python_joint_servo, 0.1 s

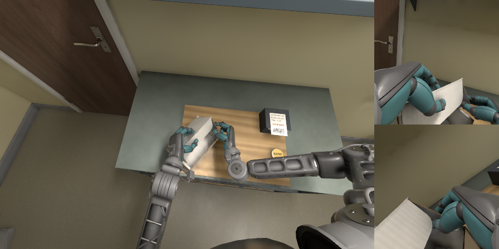R joints 14 58 -79 118 125 76 8, 417 -221 135, 82 45 -35, 51 -86 7, 0, tips 14 40 124, 23 52 126, 5 52 124, -10 44 56. L joints -17 4 -39 118 -7 -33 50, 384 -111 192, 21 -74 -64, -97 -5 -26, 23, tips 20 -30 122, 21 -67 124, 4 -68 124, -12 -68 121. Torso joints 477. Base. Camera 213 -20 816, 34 -13 -93, -36 -93 0
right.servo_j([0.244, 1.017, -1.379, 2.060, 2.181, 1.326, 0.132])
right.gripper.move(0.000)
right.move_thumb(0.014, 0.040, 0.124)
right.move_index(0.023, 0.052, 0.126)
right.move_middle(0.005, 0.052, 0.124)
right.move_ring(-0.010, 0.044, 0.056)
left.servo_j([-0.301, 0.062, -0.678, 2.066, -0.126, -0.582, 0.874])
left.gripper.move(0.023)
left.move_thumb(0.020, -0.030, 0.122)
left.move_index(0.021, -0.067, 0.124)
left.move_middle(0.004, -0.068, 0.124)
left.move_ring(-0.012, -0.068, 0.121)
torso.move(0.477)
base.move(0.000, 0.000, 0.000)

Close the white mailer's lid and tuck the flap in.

right.servo_j([0.243, 1.020, -1.380, 2.063, 2.182, 1.326, 0.130])
right.move_thumb(0.018, 0.074, 0.106)
right.move_index(0.018, 0.031, 0.116)
right.move_middle(0.005, 0.037, 0.115)
left.servo_j([-0.298, 0.065, -0.678, 2.063, -0.127, -0.578, 0.873])
left.gripper.move(0.000)
left.move_thumb(0.018, -0.051, 0.115)
left.move_index(0.020, -0.049, 0.119)
left.move_middle(0.004, -0.057, 0.121)
left.move_ring(-0.012, -0.064, 0.121)
